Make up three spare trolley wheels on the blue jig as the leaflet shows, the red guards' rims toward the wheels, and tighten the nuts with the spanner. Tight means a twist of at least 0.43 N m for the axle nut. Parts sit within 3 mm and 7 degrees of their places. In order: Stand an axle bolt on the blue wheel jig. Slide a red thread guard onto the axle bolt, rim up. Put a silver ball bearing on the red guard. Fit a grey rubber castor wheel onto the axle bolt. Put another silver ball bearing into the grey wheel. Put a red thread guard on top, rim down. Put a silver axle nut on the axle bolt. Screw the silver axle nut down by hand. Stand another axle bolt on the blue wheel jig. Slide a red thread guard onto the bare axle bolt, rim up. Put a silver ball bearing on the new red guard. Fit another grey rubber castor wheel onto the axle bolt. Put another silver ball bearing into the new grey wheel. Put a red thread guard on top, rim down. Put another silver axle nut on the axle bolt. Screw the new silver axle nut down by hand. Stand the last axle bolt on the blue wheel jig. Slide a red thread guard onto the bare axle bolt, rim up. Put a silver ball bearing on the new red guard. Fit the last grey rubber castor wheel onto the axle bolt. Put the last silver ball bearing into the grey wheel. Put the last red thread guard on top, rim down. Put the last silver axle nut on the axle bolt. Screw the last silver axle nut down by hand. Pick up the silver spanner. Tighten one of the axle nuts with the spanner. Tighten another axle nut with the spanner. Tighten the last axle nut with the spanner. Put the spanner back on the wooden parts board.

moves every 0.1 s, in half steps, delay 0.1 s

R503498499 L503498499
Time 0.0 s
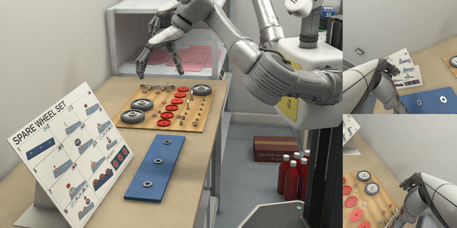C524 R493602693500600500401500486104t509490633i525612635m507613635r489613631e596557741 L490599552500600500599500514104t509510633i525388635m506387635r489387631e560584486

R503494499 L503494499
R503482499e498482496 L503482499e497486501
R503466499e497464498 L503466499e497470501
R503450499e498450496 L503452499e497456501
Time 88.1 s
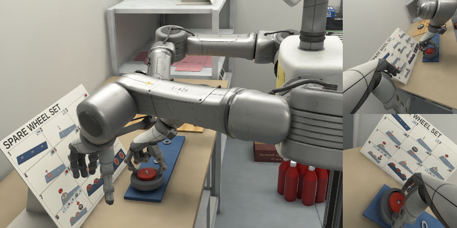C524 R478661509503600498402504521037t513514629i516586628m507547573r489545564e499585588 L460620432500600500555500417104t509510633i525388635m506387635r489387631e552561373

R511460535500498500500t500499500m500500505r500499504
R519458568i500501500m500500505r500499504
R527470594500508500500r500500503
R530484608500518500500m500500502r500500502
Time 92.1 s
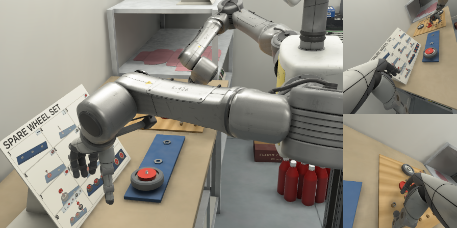C524 R505666614499600501430498572028t515520623i517581624m507547580r489544571e559579665 L460619432500600500555500417104t509510633i525388635m506387635r489387631e552561373

R503540502t501505500i501495500
R502526501t501503500i501495500
R502512501t500504500
hold
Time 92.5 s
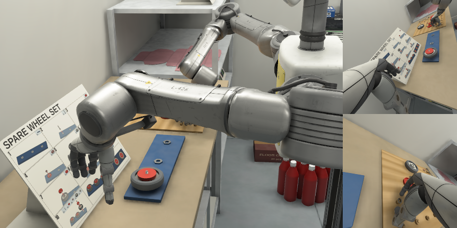C524 R505673614499600501430499571017t516526622i518573624m507547580r489544571e557583665 L460619432500600500555500417104t509510633i525388635m506387635r489387631e552561373

Rt500499500
Rt500503499i500496499m500500499r500500499
Rt500501500i499499500m500500501r500499500
Ri500499500m500500501r500499500
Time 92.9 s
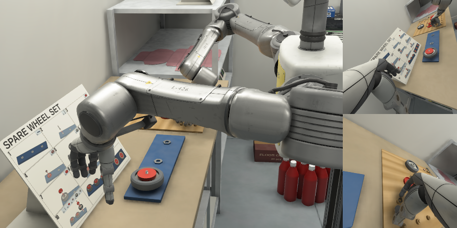C524 R505673614499600501430498571013t516529622i518570623m507547580r489543571e557583665 L460620432500600500555500417104t509510633i525388635m506387635r489387631e552561373

Rr500500501
Rt501504500i501496500
Rt501505500
Rt501505500i500496500
Rt501505500i500496500
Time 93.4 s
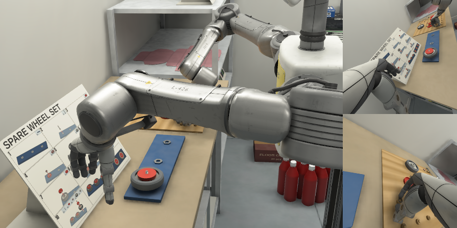C524 R505673614499600501430498571007t517533622i519566623m507547580r489543572e557583665 L460619432500600500555500417104t509510633i525388635m506387635r489387631e552561373

Rt501505500i500496500
Rt501505500i501495500
Rt500501500i500499500
Rt500503499i500496498m500500499r500500499
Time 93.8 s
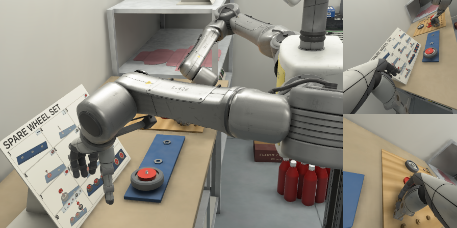C524 R505673614499600501430498571002t517537623i519563624m507547580r489543572e557583665 L460619432500600500555500417104t509510633i525388635m506387635r489387631e552561373

Rt500507497i501493496m500500496r500500497
Rt501509496i502491495r500500497
Rt501509497m500500497r500500497
Rt500509497i501491496m500500497r500500497
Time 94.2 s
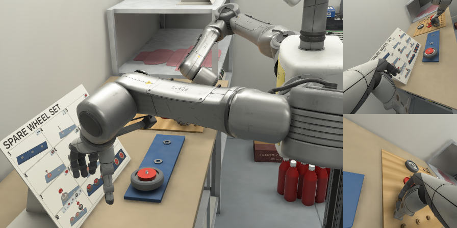C524 R505673614499600501430498571000t518538621i519562623m507547576r489543569e557583665 L460620432500600500555500417104t509510633i525388635m506387635r489387631e552561373

Rt500509498m500500497r500500497
Rt500509498m500500497r500500497
Rt501509497m500500497r500501497
R502490501
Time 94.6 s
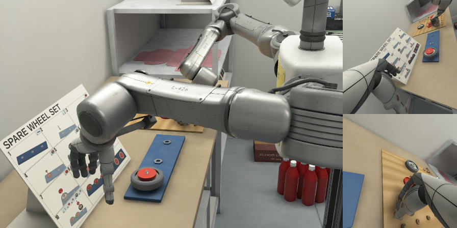C524 R505673614499600501430498571000t518538622i519562623m507547572r489544564e557583665 L460619432500600500555500417104t509510633i525388635m506387635r489387631e552561373

R502480497t501509497m500500497r500501497
R497476479499496502500
R491478457500492500500t501509497m500501497r500501498e460490480
R484488434500482500500t501509497
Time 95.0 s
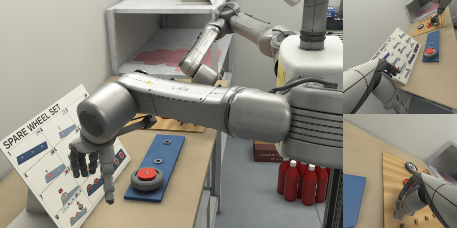C524 R504669610499600501428498570000t518538622i519562623m507548569r489545561e554581663 L460619432500600500555500417104t509510633i525388635m506387635r489387631e552561373

R480494417500474500500t501509497r500501499
R479498409500470500500t501509497r500501499
R480498407499468502500t501509497
R480500407499468502500t501509497
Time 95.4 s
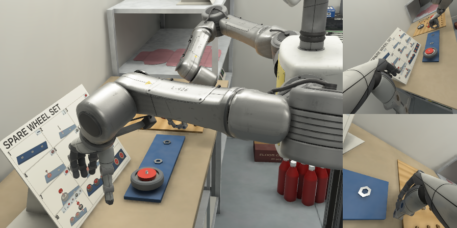C524 R499669592498600501416498554001t518538622i519562623m507548568r489546560e540583655 L460620432500600500555500417104t509510633i525388635m506387635r489387631e552561373

R480500410499468502500t501509497
R479498409499468502500t500509497
R479498409499468502500t500509497
R480498410499468502500t500509497
